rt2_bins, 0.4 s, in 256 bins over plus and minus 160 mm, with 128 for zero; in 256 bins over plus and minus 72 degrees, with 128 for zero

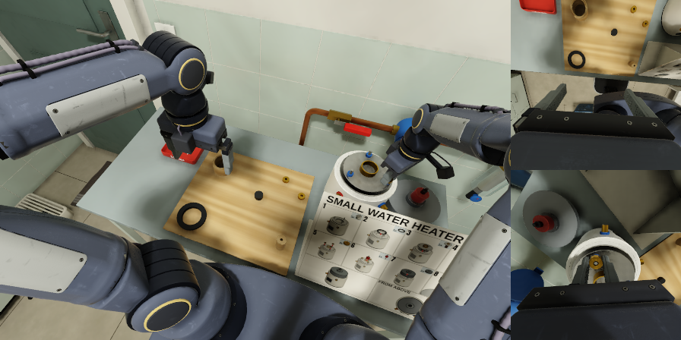R 532 -204 205, 0 0 -100, -77 63 0, 25. L 301 238 383, 0 0 -100, 0 -100 0, 110. Base. Head 20 56. Camera 40 25 811, 53 19 -83, 34 -94 0

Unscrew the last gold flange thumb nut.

0 128 128 128 128 128 183 231 128 128 128 128 128 128 0 128 128 128 128 128
